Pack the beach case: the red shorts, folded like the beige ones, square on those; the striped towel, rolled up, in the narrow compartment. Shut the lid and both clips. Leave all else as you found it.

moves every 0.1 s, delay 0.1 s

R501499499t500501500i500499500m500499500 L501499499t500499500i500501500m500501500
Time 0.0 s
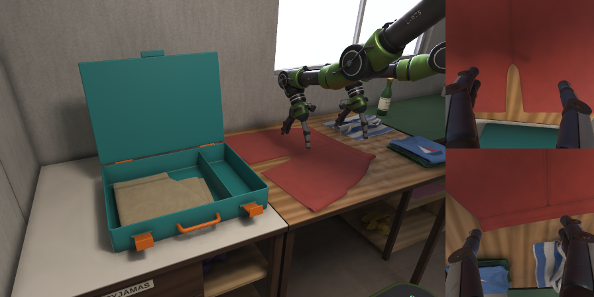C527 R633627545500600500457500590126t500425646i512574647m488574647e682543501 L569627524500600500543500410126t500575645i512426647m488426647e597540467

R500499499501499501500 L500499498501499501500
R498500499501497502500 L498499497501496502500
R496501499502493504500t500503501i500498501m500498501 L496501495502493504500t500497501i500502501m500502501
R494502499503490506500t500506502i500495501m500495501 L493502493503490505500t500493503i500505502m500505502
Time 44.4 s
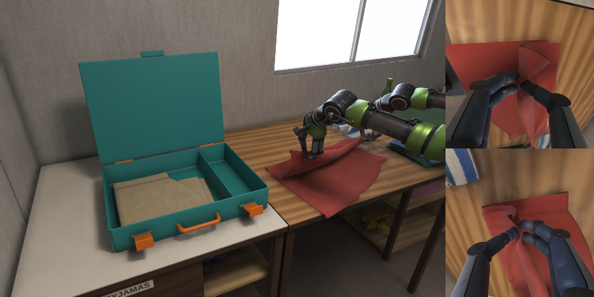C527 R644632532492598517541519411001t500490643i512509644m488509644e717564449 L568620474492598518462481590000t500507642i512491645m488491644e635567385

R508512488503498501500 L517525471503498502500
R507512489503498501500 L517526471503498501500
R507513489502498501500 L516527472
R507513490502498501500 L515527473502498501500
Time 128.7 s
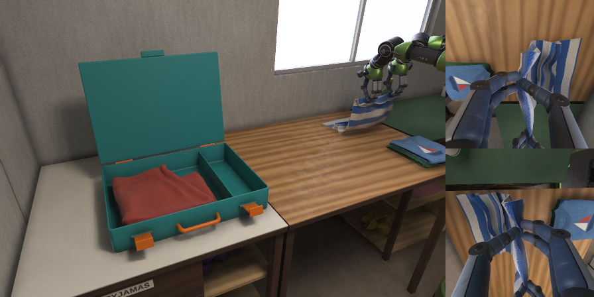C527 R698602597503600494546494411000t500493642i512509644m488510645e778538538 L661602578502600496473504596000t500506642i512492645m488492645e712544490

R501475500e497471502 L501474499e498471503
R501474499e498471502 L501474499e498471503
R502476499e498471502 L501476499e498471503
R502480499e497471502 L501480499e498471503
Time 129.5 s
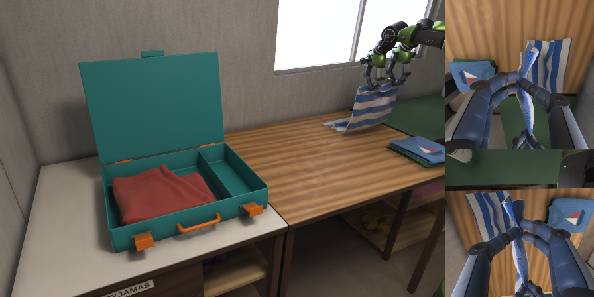C527 R698589597503600494546494411000t500493642i512509644m488510645e778522538 L661589578502600496473504596000t500506642i512492645m488492645e712528490

hold
L501498499
hold
hold
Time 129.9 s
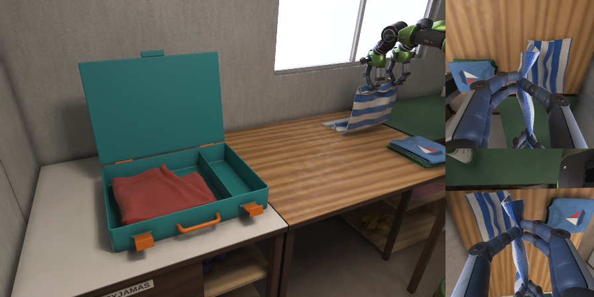C527 R698589598503600494546494411000t500493642i512509644m488510645e778522538 L661589578502600496473504596000t500506642i512492645m488492645e712528490

hold
R501498499
hold
hold
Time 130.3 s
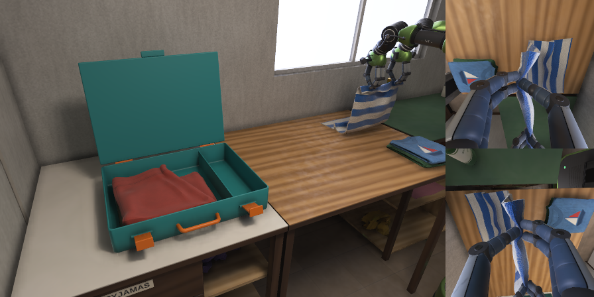C527 R698589597503600494546494411000t500493642i512509644m488510645e778522538 L661589578502600496473504596000t500506642i512492645m488492645e712528490

hold
hold
hold
hold
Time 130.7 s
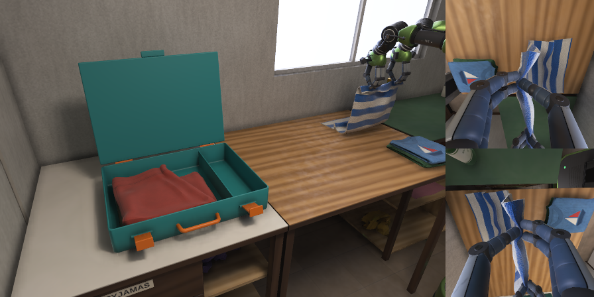C527 R698589597503600494546494411000t500493642i512509644m488510645e778522538 L661589578502600496473504596000t500506642i512492645m488492645e712528490

hold
hold
R501494500502500501500 L500494500502500500500
R499487501504500502500 L498488501504500501500
R496479503507500503500 L495479503506500502500
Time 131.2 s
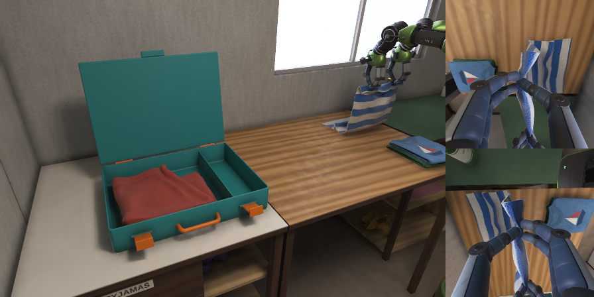C527 R698588598503600495546494411000t500493642i512509644m488510645e778522538 L661588578502600497473504596000t500506642i512492645m488492645e712528490

R494473504509500504500 L493473504508499503500
R491465505511501506500 L490465505511499504500
R490460505513501507500 L488460506513499504500
R488456505514501507500 L487456507515499504500
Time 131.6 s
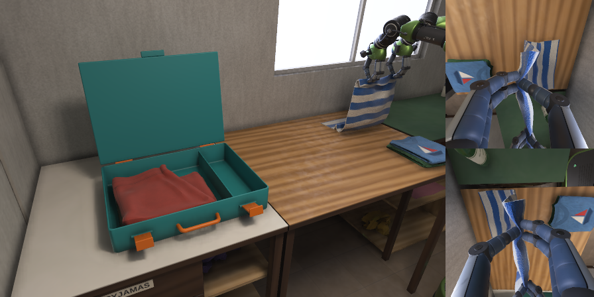C527 R695580599498600505546505411000t500492642i512509644m488510645e779525536 L658580580499600506473494596000t500507642i512492645m488492645e712530487

R487455505515501507500 L487455507515499505500
R487455505515501507500 L486455507515499505500
R487456504514501507500 L485455506515499505500
R486456504514501507500 L485456505514499504500
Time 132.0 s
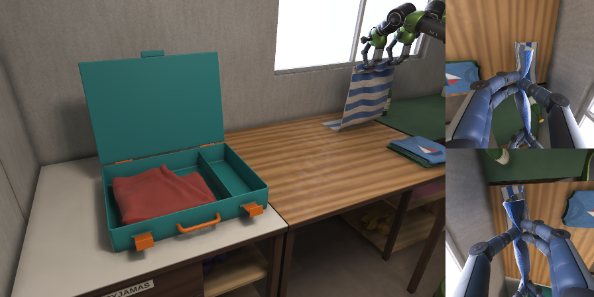C527 R690565602489597522543524413000t500492642i512509644m488510645e779527532 L653565583493597524472475593000t500507642i512492645m488492645e712532484

R486456504514501507500 L485456505514498504500
R486456503514501507500 L484456504514498504500
R485456502513501506500 L484456504514498505500
R485455502513501506500 L484456503514499505500
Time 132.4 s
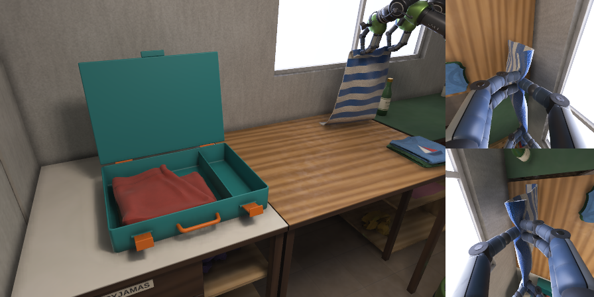C527 R684547604481590540539544419000t500492642i512509644m488510644e777526530 L646548585487590541472457586000t500507643i512492645m488492645e710532482

R484455502512501506500 L484456503513499504500
R484456501511501505500m500486494 L483455503512499504500
R484458502510501505500 L484456503511499504500
R485461501509501504500 L485461501510499503500
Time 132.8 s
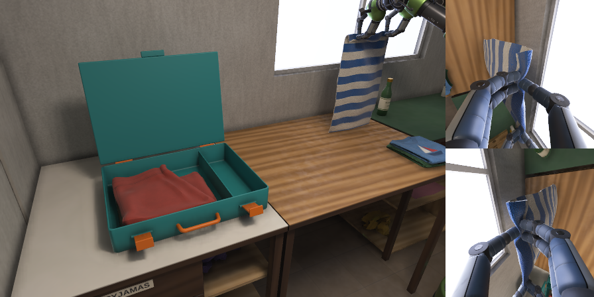C527 R679534605476583551535556425000t500492642i512509644m488509644e774523529 L640534587482583553474444579000t500507643i512492645m488492645e707531482

R487467501508500504500 L488467501508499503500
R491474500507500503500 L491474500507499502500
R494481500505500503500 L494480500505499502500
R498488500 L497489499
